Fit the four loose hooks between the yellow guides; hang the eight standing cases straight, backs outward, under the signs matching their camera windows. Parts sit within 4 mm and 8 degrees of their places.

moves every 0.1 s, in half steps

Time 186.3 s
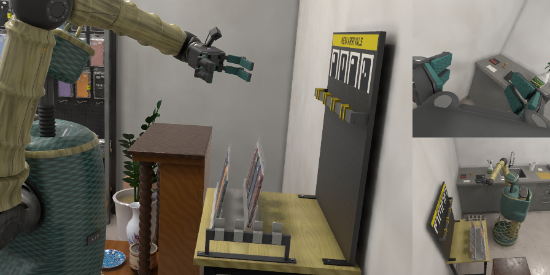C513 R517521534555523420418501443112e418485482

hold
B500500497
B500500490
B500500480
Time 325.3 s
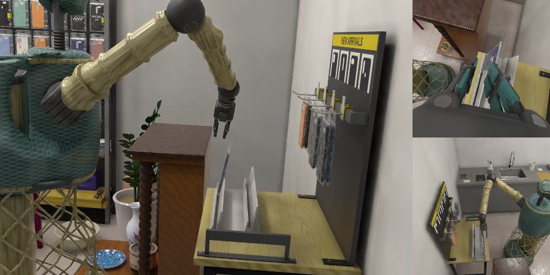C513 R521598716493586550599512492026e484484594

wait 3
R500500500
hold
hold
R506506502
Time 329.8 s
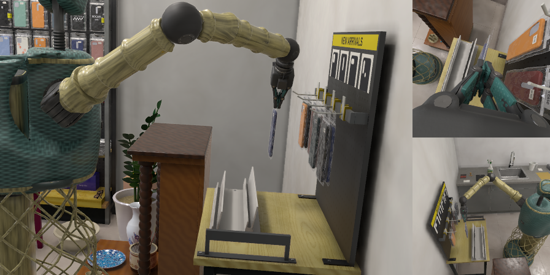C513 R575558681501587550600503492002e482491576

R563452450500500496500
R552464461500500496500
R537478478
R520488491
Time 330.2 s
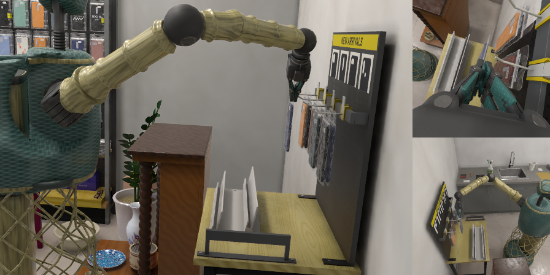C513 R586550672503587550600501492002e484492578

R506494500
hold
hold
hold
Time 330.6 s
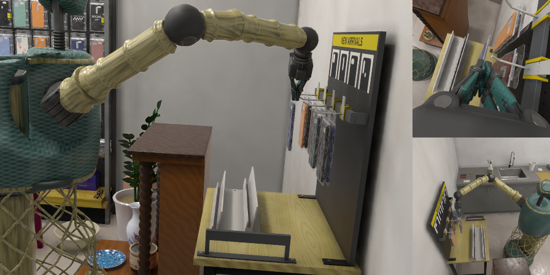C513 R588549672503587550600501492002e484492578

R508502500
R516504499
R522508501
R528510500e517518513
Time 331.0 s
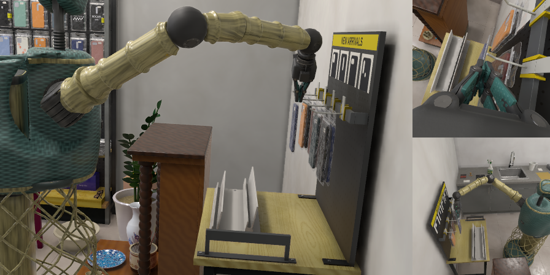C513 R592551671503587550600501492002e486494580

R532514498500500498500e521522515
R536518498e523520521
R540512498e523520525
R538508500
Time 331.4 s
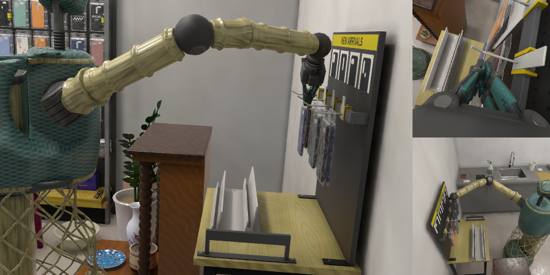C513 R599553671503587550600501493002e491499585

R528504500
R514502499
R504500500
R500500500500500500510
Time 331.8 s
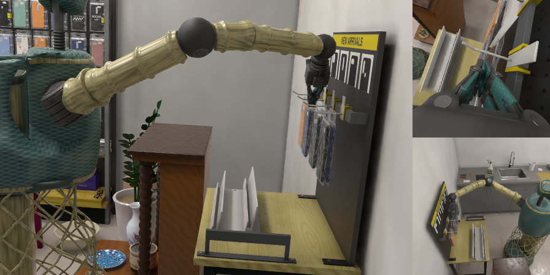C513 R603554670504587550600500492002e493501588

R500500502500500500503
R500500502498500500500
R498496502494500500500
R498492504490500501500
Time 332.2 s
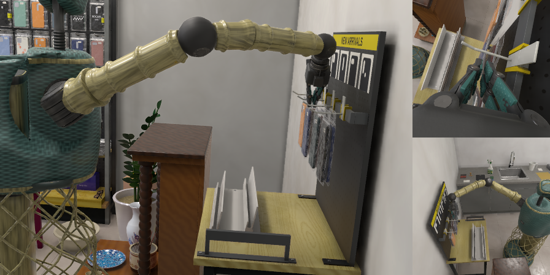C513 R603554670503588547600500492008e493500589

R498486506482500501500
R498484508472500502500
R499480510466500502500
R499476512464500502500
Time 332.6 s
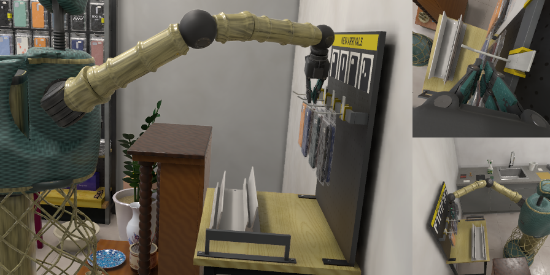C513 R604550672502596528600500492008e494495601

R497476514464500502500e504480582
R491482521468500504500
R480492537480500503500
R473502550
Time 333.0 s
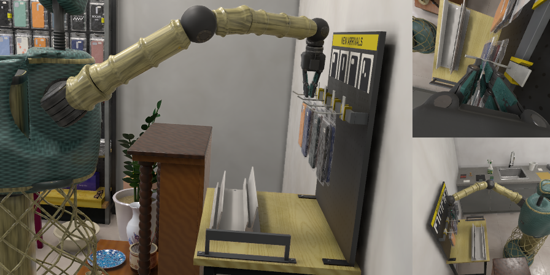C513 R601548678500599510600501493008e494491616

R478514537
R491524521
R502524508
R508514502
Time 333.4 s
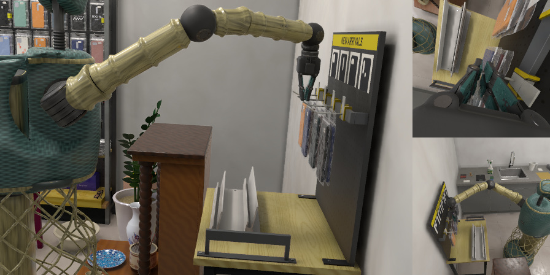C513 R599552682500600510600501493008e493490618

R508504502
R506498502
R506498500
R508500500
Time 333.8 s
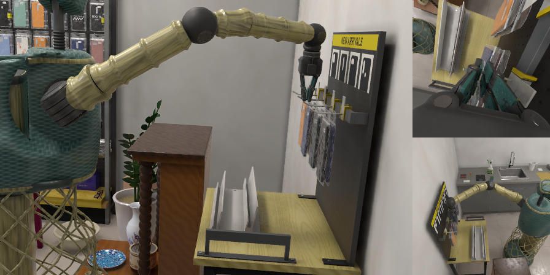C513 R601552682500599510600501493008e494491620

R506500500
hold
hold
hold
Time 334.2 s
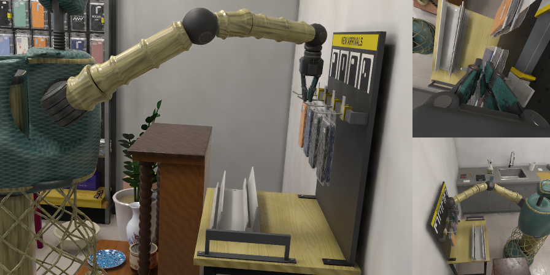C513 R602552682500599510600501493008e495492620

hold
hold
hold
hold
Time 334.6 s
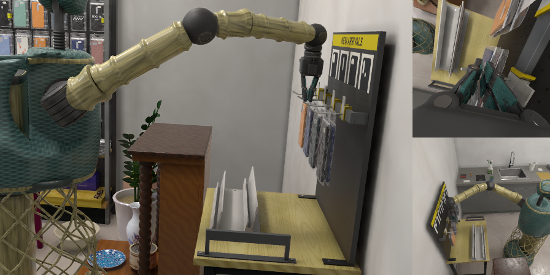C513 R602552682500599510600501493008e495492620

hold
R494486500
R486472497500500498500e489486483
R471456484504500496500
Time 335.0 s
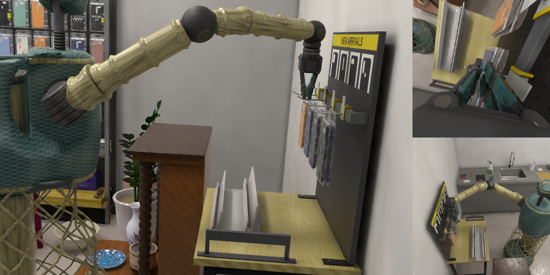C513 R600550682501599510600500493008e494490619

R458446466510500493500
R447446449517498487500
R441458439525496481540
R439470437529496478540e427478340
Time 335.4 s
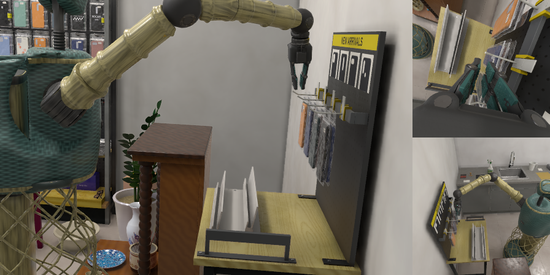C513 R588538670512596525599489493024e481480595

R439478441529496478540e429500344
R437486445525496481524e430510358
R437492451521496485500e435516379
R450496467514496491500e453516416
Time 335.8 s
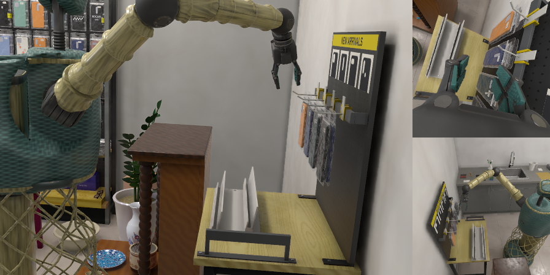C513 R575536658525587542597476493061e466481564

R467500482506498498500e473512453
R486502495502500500500
hold
hold
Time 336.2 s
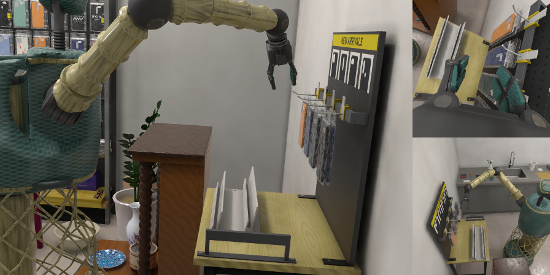C513 R572536657525586543597475493061e462482558

hold
hold
hold
hold
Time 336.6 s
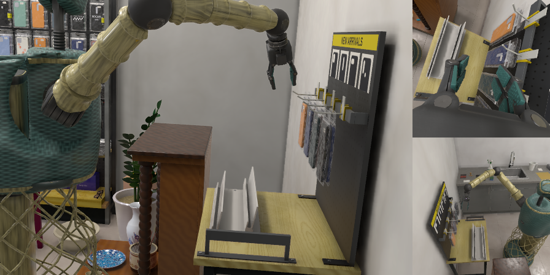C513 R572536656525587543597476493061e462482558

hold
hold
hold
hold
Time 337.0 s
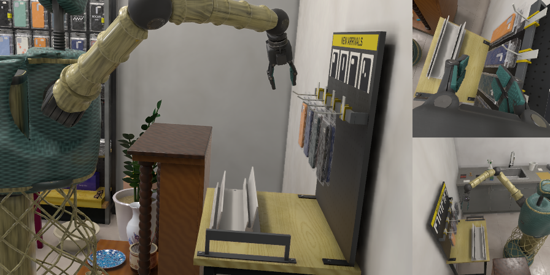C513 R572536657525587543597476493061e462482558

done
